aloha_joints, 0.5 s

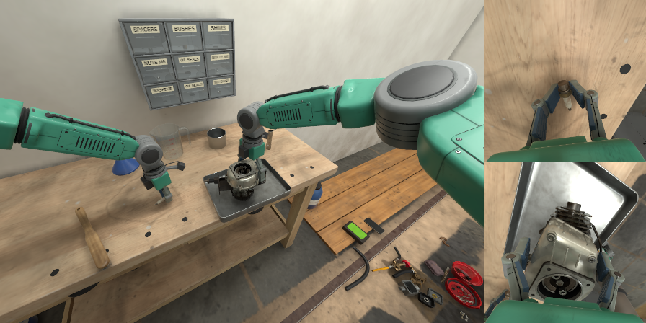R joints 101 1 57 63 -63 -67 -78, 596 -26 987, 0 0 -100, -76 -65 0, 102. L joints 106 32 42 92 -74 -51 5, 533 286 910, 0 0 -100, -69 -72 0, 16. Torso joints 416. Base. Head 0 40. Camera 125 8 1430, 76 0 -64, 0 -100 1
[1.851, 0.553, 0.727, 1.610, -1.296, -0.891, 0.091, 0.14, 1.767, 0.014, 0.989, 1.091, -1.097, -1.165, -1.357, 0.88, 0.416, 0.000, 0.000, 0.000, 0.000, 0.699]

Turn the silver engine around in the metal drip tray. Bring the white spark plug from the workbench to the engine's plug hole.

[1.931, 0.560, 0.720, 1.636, -1.242, -0.937, 0.363, 0.00, 1.784, 0.002, 0.955, 1.098, -1.065, -1.145, -1.046, 0.78, 0.415, 0.000, 0.000, 0.000, 0.000, 0.700]
